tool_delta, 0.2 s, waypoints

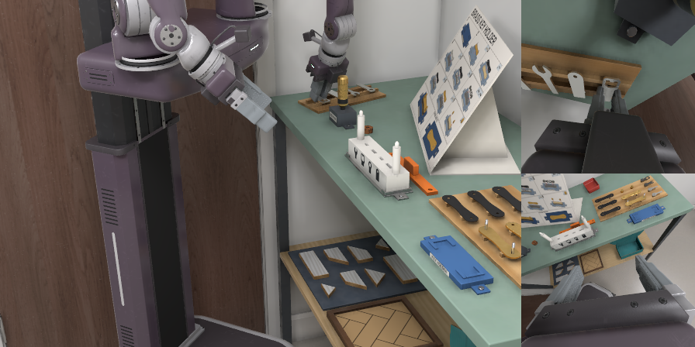R -14 508 1339, 70 71 7, 8 3 -100, 94. L 125 706 1978, -22 91 36, -87 -2 -49, 17. Base. Camera 737, -2 43 90, 100 4 0

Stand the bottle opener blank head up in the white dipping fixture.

R500500500501501501500 L496494475501501500483 B500500500
